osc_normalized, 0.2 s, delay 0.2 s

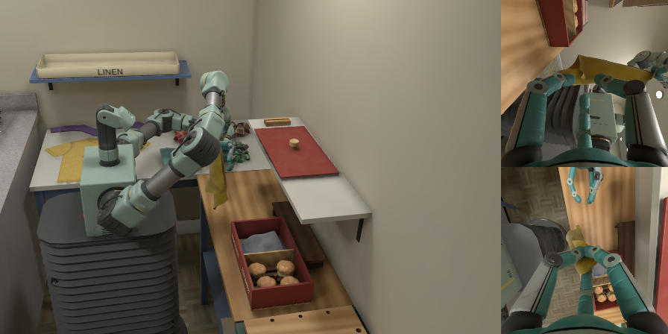R 414 51 386, 14 31 -94, 79 -61 -8, 0, tips 0 -6 147, 5 2 148, -4 8 149. L 463 187 192, -14 -98 -14, 47 -19 86, 34, tips 0 26 147, 22 -12 147, -22 -12 146. Base. Camera 127 -1540 1156, 22 85 -49, 97 -22 4

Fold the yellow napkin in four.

[0.000, 0.000, 0.000, 0.000, 0.000, 0.000, 0.52, 0.000, 0.000, 0.000, 0.000, 0.000, 0.000, 0.000, 0.000, 0.000, 0.000, 0.000, 0.000, 0.000, 0.000, 0.000, 0.51, 0.000, 0.000, 0.000, 0.000, 0.000, 0.000, 0.000, 0.000, 0.000, 0.000, 0.000, 0.000]
